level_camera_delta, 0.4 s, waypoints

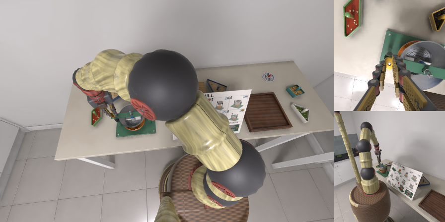R -294 684 345, -1 100 1, 92 0 39, 14. Camera 874, 0 89 46, 100 0 0

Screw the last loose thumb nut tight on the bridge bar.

R502517498500601500501
